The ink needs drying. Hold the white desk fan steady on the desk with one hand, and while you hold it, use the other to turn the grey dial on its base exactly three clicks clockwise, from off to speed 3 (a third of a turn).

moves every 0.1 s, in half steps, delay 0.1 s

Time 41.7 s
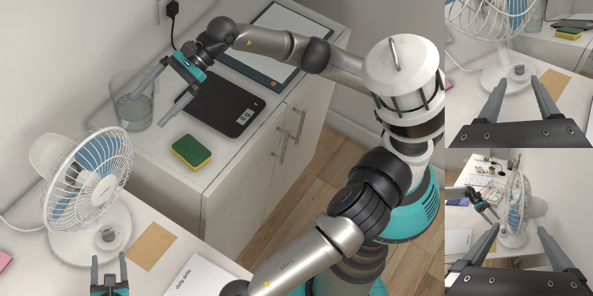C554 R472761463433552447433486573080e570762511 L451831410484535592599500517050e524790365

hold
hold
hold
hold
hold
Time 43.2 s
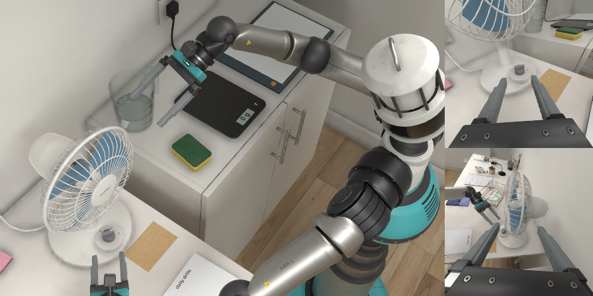C554 R472761463433552447433486573080e570761511 L451831410484535592599500517050e524790366

hold
hold
hold
hold
hold
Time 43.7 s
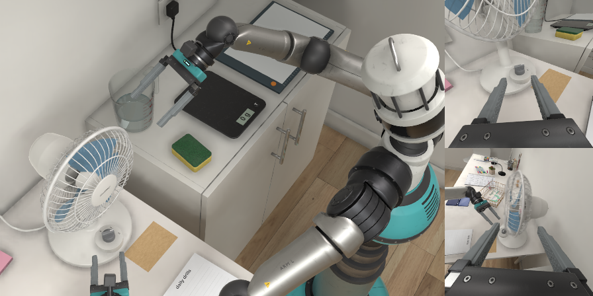C554 R472761463433552447433486573080e570761511 L451831410484535592599500517050e524790365

hold
hold
hold
hold
hold
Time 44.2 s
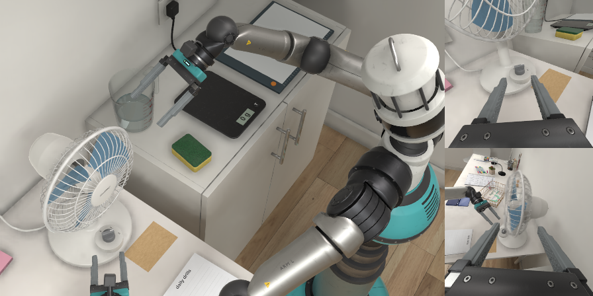C554 R472761463433552447433486573080e570761511 L451831410484535592599500517050e524790365

hold
hold
hold
hold
hold
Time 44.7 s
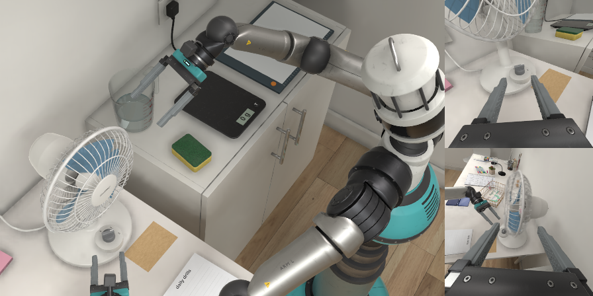C554 R472761463433552447433486573080e570761511 L451831410484535592599500517050e524790365

hold
hold
hold
hold
hold
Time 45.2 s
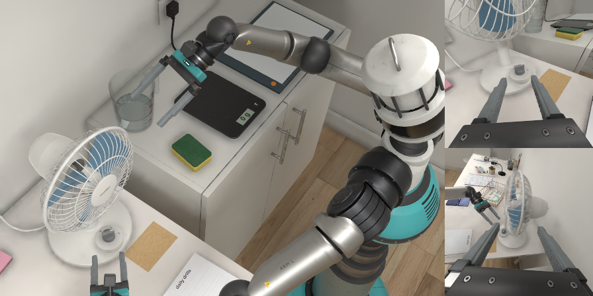C554 R472761463433552447433486573080e570761511 L451831410484535592599500517050e524790366

hold
hold
hold
hold
hold
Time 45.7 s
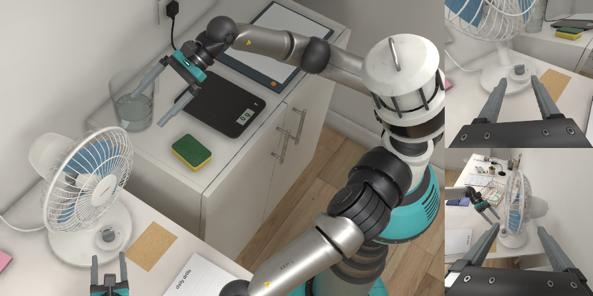C554 R472761463433552447433486573080e570761511 L451831410484535592599500517050e524790366

hold
hold
hold
hold
hold
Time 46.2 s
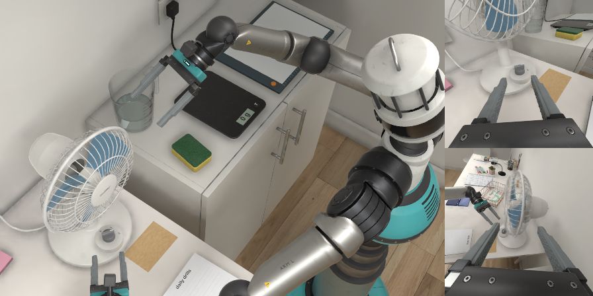C554 R472761463433552447433486573080e570761511 L451831410484535592599500517050e524790366

hold
hold
hold
hold
hold
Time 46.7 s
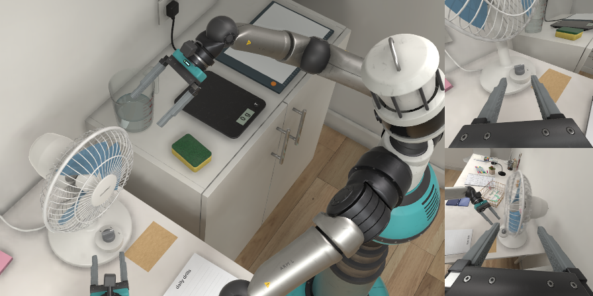C554 R472761463433552447433486573080e570761511 L451831410484535592599500517050e524790366

hold
hold
hold
hold
hold
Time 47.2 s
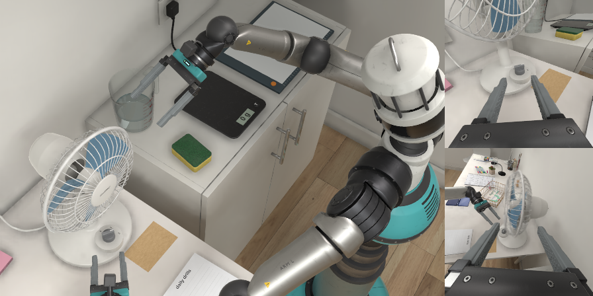C554 R472761463433552447433486573080e570761511 L451831410484535592599500517050e524790366

hold
hold
hold
hold
hold
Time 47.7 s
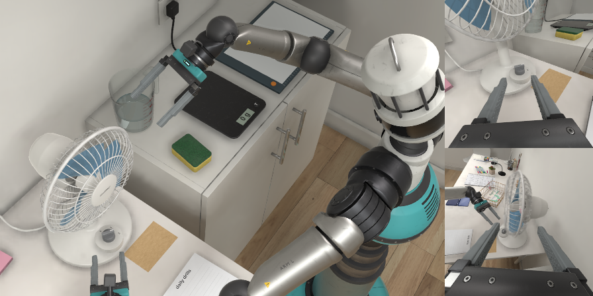C554 R472761463433552447433486573080e570761511 L451831410484535592599500517050e524790366

hold
hold
hold
hold
hold
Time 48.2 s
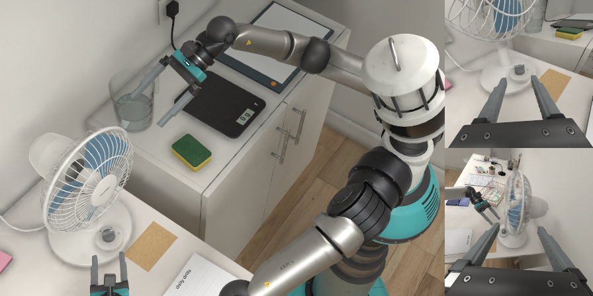C554 R472761463433552447433486573080e570761511 L451831410484535592599500517050e524790366

done
